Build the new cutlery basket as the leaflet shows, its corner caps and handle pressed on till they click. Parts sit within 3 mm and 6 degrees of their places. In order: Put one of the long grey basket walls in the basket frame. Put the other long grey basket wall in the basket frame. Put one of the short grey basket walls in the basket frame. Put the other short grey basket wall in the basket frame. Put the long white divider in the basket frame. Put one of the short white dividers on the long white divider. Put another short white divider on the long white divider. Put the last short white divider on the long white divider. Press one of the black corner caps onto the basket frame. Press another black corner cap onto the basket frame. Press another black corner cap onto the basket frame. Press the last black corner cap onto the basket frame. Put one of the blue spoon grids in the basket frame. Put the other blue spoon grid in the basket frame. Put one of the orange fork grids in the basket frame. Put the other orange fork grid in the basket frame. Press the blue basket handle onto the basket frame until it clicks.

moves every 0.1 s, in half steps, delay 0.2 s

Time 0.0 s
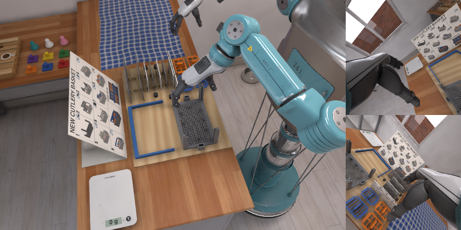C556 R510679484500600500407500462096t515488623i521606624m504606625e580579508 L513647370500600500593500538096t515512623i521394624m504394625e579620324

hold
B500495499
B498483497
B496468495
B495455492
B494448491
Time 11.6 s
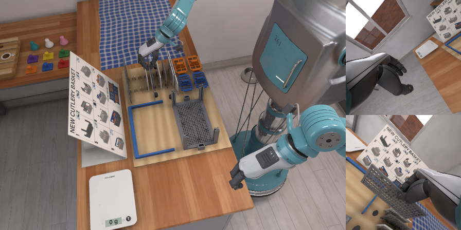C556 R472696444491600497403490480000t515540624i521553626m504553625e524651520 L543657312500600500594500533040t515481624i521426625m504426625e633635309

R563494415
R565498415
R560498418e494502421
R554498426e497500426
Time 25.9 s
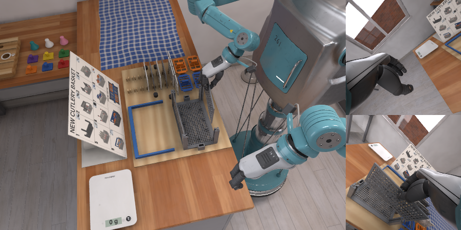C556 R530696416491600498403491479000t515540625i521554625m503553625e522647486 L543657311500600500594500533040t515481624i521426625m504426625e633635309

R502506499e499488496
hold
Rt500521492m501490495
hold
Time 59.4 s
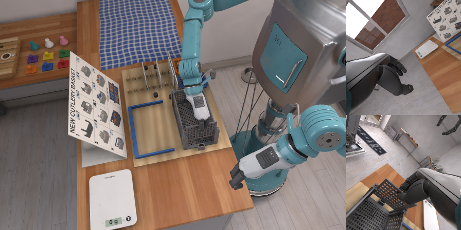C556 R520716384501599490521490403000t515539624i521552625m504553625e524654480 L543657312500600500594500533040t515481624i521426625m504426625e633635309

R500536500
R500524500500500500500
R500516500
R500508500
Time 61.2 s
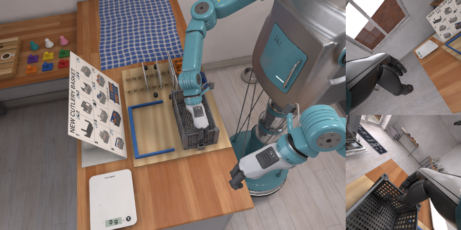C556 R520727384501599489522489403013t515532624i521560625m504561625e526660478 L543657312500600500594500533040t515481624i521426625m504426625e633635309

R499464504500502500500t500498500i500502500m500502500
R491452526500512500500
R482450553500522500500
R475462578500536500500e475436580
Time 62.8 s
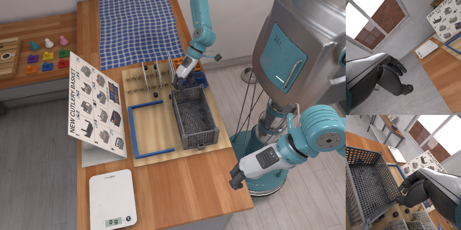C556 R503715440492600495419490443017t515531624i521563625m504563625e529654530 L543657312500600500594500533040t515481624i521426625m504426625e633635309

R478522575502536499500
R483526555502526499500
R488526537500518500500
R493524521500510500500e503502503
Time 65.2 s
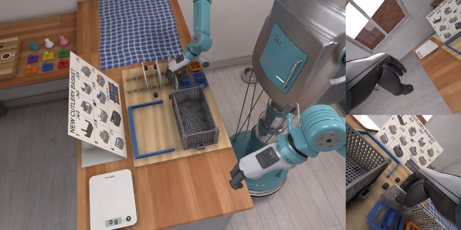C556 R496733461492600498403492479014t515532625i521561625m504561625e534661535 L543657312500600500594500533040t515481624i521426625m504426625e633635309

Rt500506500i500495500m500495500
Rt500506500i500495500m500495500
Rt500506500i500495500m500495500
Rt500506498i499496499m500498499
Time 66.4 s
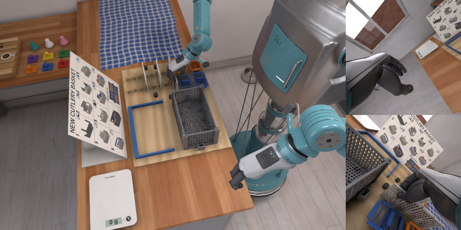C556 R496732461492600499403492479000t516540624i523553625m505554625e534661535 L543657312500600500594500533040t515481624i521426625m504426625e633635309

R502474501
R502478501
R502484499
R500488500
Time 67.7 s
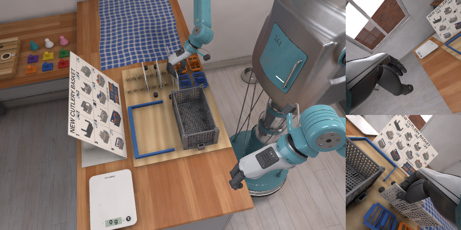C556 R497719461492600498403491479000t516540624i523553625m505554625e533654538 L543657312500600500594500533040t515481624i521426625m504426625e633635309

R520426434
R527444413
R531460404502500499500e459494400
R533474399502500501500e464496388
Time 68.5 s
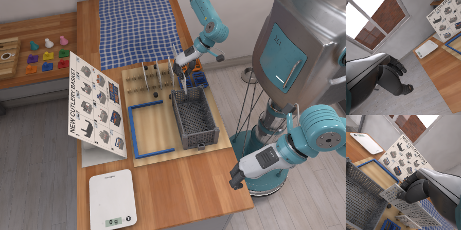C556 R507697430491600501402491481000t516540624i523553625m505554625e521650503 L543656312500600500594500533040t515481624i521426625m504426625e633635309

R535498398e513500386
R533500405e519498399
R528502415501502502500e523500412
R522506433e522504433
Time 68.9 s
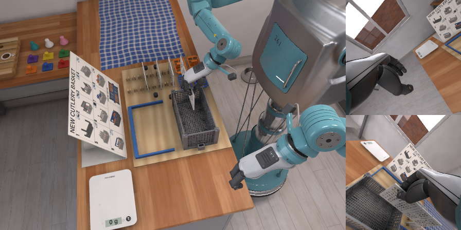C556 R514696408490599503402491481000t516540624i523553625m505554625e523650479 L543657312500600500594500533040t515481624i521426625m504426625e633635309

R517510451500500500500e519504451
R511512472
R504514486
R500512494
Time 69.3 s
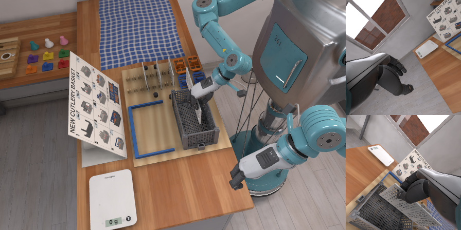C556 R519698395490599503402491482000t516540624i523553625m505554625e527651468 L543657311500600500594500533040t515481624i521426625m504426625e633635309

R499508496
hold
hold
hold
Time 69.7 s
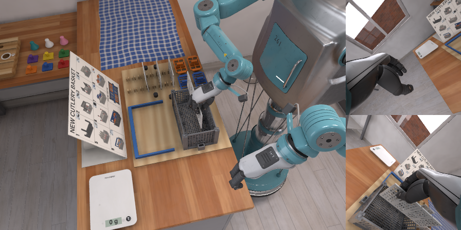C556 R519700393490599503402491481000t516540624i523553625m505554625e528652467 L543657312500600500594500533040t515481624i521426625m504426625e633635309

R500514500
R500526500502502501500
R502528499
R500524500
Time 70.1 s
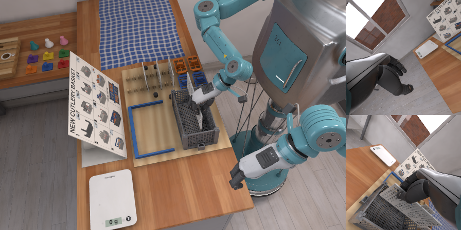C556 R519703393490599504402490482000t516540624i523553625m505554625e529654467 L543657312500600500594500533040t515481624i521426625m504426625e633635309

R500520500
R500516500
R500512500
R500508500
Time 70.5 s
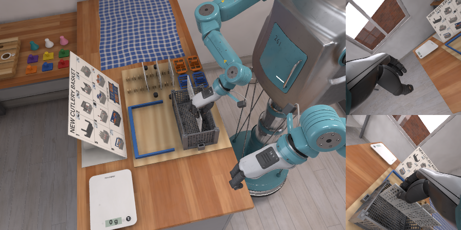C556 R519707393489599504402490482000t516540624i523553625m505554625e529656467 L543657312500600500594500533040t515481624i521426625m504426625e633635309

R500504500
hold
hold
R500516500
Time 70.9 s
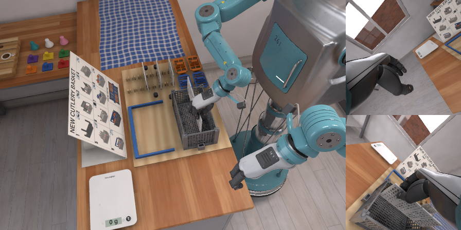C556 R519709393489599504402490482000t516540624i523553625m505554625e530657467 L543657312500600500594500533040t515481624i521426625m504426625e633635309

R500534500t504528486i497481490m500489494
R502554499
R502562499e512526497
R500558500e510522497
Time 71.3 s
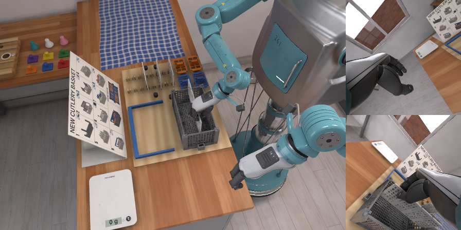C556 R519715393489599504402490482000t515540624i520553625m504553625e531660467 L543657312500600500594500533040t515481624i521426625m504426625e633635309

R500544500498500501500e508518500
R500530500
R500520500
R500514500
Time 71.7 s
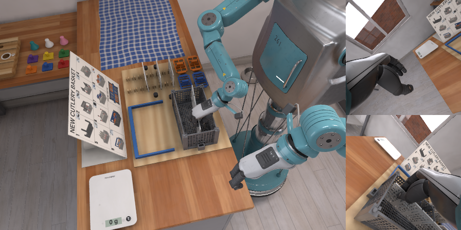C556 R519725393489599503402490482000t515540624i519553625m504553625e533664466 L543657312500600500594500533040t515481624i521426625m504426625e633635309

R500508500
hold
hold
R500500500
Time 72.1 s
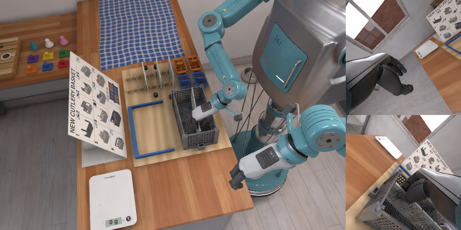C556 R519727393489599503402490482000t515540624i519553625m504553625e533665466 L543657312500600500594500533040t515481624i521426625m504426625e633635309

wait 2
R500500500500496500500
R500502500499486498500
R500506500499484496500
R500506500499488496500
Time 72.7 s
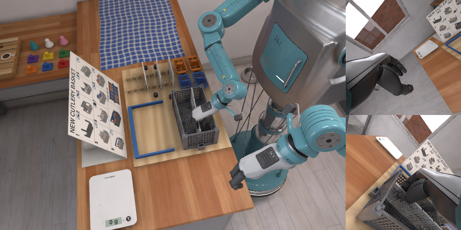C556 R519727393489599503403490478000t515540624i519553625m504553625e532665467 L543657311500600500594500533040t515481624i521426625m504426625e633635309

R500508500499494498500t503528486i500481491
R500508500
R500510500
R500510500
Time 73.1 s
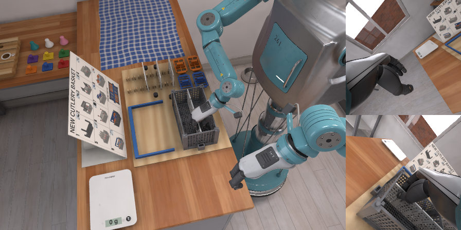C556 R519729393491600502404492473000t515541624i521553625m504553625e532666469 L543657311500600500594500533040t515481624i521426625m504426625e633635309

R500510500
R500510500
R500508500
hold
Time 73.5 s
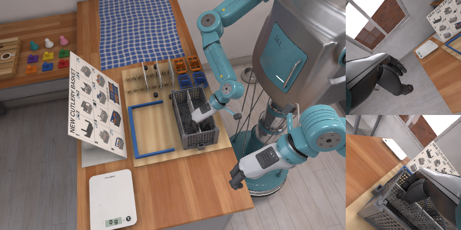C556 R519731393491600502404492473000t515541624i521553625m504553625e533667469 L543657312500600500594500533040t515481624i521426625m504426625e633635309

hold
Rt501515495i499490496m500495498
Rt500499500i500499500m500499500
Ri500501500m500501500
Rt500499500i500502500m500502500
Rt500499500i500502500m500503500
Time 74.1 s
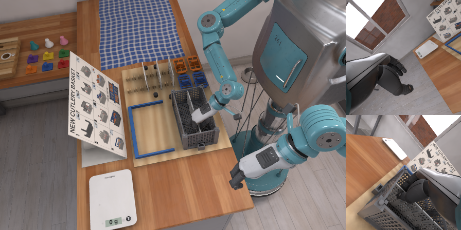C556 R519731393491600501404492473000t515539624i521554625m504554625e533667469 L543657312500600500594500533040t515481624i521426625m504426625e633635309

Rt500498500i500503500m500503500
Rt500493500i500507500m500507500
hold
hold
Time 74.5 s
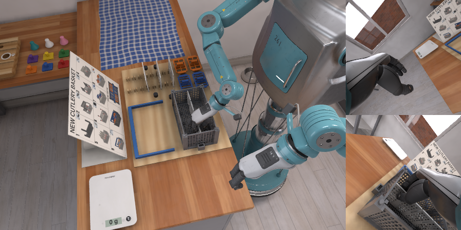C556 R519732393491600502404492473005t515537624i521557625m504557625e533667469 L543657312500600500594500533040t515481624i521426625m504426625e633635309

hold
R500488500
R500470500
R495452518e478472519
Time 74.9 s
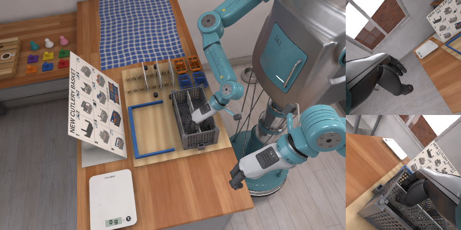C556 R519731393491600502404492473016t515531624i521563625m504562625e532667469 L543657312500600500594500533040t515481624i521426625m504426625e633635309

R484444546e466464547
R476452576498500501500e462468578
R470466598498502501500e468476597
R466480607e475482607
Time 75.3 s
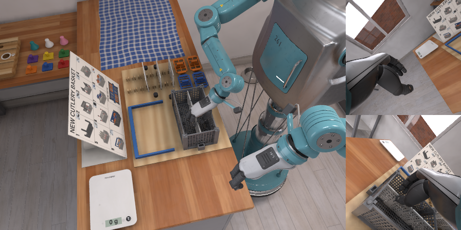C556 R517721399491600501404491472017t515531624i521563625m504562625e526661478 L543657311500600500594500533040t515481624i521426625m504426625e633635309

R467488609500502500500e484484611
R467494609501502502500e493482612
R465496610499502502500e502480616
R465498610498502501500e512480615
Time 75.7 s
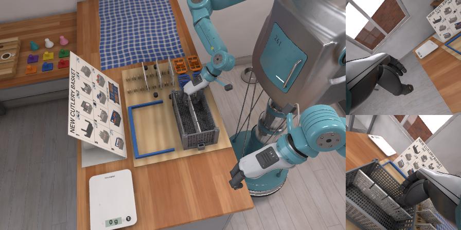C556 R510717422490599500404490474017t515531624i521563625m504562625e523657502 L543657312500600500594500533040t515481624i521426625m504426625e633635309

R466498612498504501500e522480612
R466498612e532478610
R467498609499502502500e541480607
R465500610499502502500e548476601
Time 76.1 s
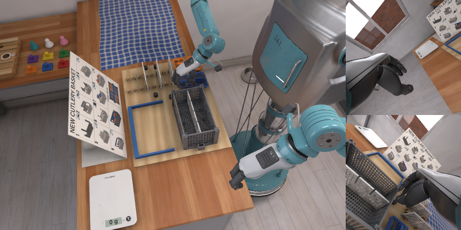C556 R503717445489599499404489476017t515531624i521563625m504562625e527653526 L543657312500600500594500533040t515481624i521426625m504426625e633635309

R465506610
R468508605498502501500
R471512600
R474516584501502502500
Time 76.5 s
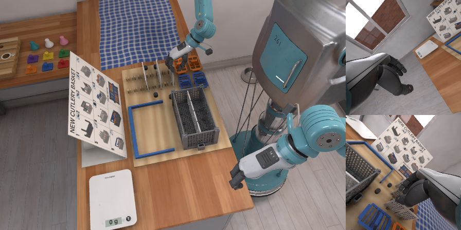C556 R495717469487599498404487477017t515531624i521563625m504562625e538648546 L543657312500600500594500533040t515481624i521426625m504426625e633635309

R479520564501502502500
R487524541
R492522521
R496518507
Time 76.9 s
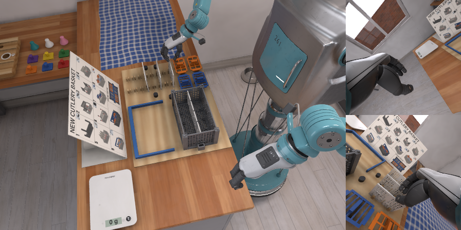C556 R490721485486599497403486478017t515531624i521563625m504562625e546647554 L543657312500600500594500533040t515481624i521426625m504426625e633635309

R499512502
R500508500
hold
hold
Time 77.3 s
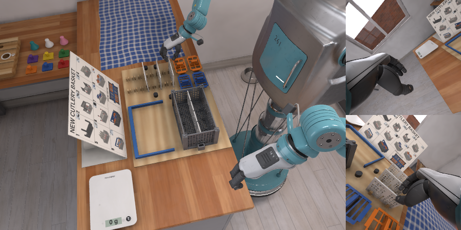C556 R490724487486599497403486478017t515531624i521563625m504562625e546648554 L543657311500600500594500533040t515481624i521426625m504426625e633635309

hold
R500512500499500502500
R498524499497502505500
R498528499
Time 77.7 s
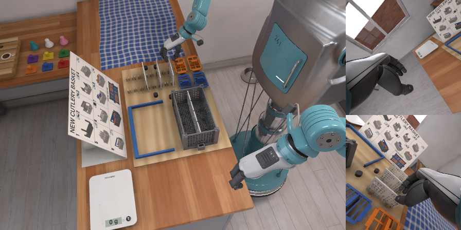C556 R489725487486599497403485478017t515531624i521563625m504562625e546649554 L543657312500600500594500533040t515481624i521426625m504426625e633635309

R496524499501500502500e491506490
R496520501e491500492
R498514499
R500510500
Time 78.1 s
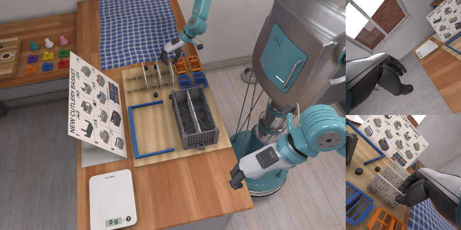C556 R489730486484599497404484479017t515531624i521563625m504562625e544650552 L543657312500600500594500533040t515481624i521426625m504426625e633635309

R498506501t500503500i500497500m501497500
Rt500505500i500495500m501495500
Rt500505500i500495500m500495500
Rt500505500i500495500m500495500
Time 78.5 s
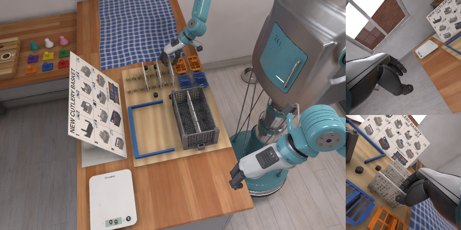C556 R488732486484599497404484479012t515533624i521561626m504560625e544651552 L543657312500600500594500533040t515481624i521426625m504426625e633635309

Rt500504500i500495500m500495500
Rt500504500i500494500m500495500
Rt500505500i500494500m500495500
Rt501507498i500496498m500498499
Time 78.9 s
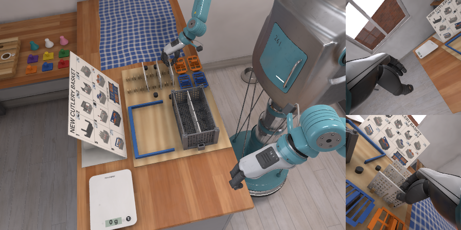C556 R488732486484599497404484479002t515538625i521555626m504554626e544651552 L543657312500600500594500533040t515481624i521426625m504426625e633635309

Rt501515494i500492496m500497497
Rt502522490i499488493m500495496
Rt502520491i499488494m500494496
Rt502520492i499486494m501492497
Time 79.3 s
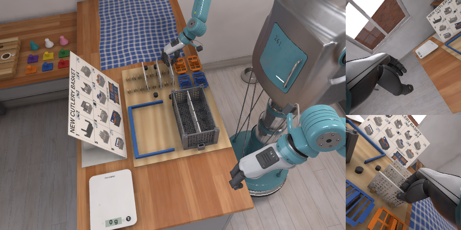C556 R488732486484599497404484479000t515540624i521554625m504554625e544651552 L543657312500600500594500533040t515481624i521426625m504426625e633635309

R500496500t502519492
R500480500
R500458500500498500500
R503428495500486500500
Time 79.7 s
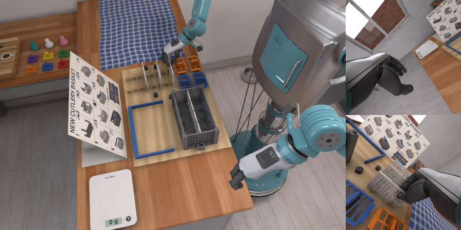C556 R488730486484599497404484479000t516540624i523553625m505554625e544650552 L543657312500600500594500533040t515481624i521426625m504426625e633635309

R504406486499472498500
R507398473501458498500
R510402455501446498500
R516416439501438498500
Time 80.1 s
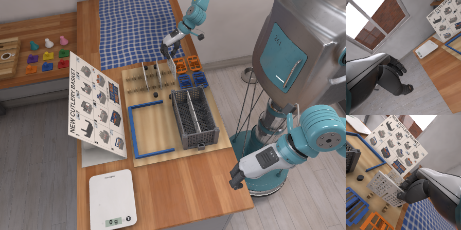C556 R489712483486599494409484462000t516540624i523553625m505554626e549643557 L543657312500600500594500533040t515481624i521426625m504426625e633635309

R519432428501436498500
R520450419501434498500
R522464417501434498500e453472459
R523474414503434497500e448476448
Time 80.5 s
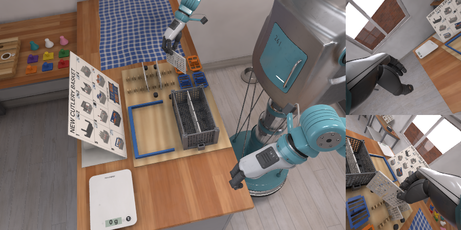C556 R493697469491599490435486425000t516540624i523553625m505554626e545638555 L543657312500600500594500533040t515481624i521426625m504426625e633635309

R524478410503436497500e442486436
R527486405501436498500e441496425
R528492402502436499500e443504419
R528496402502442499500e448510413
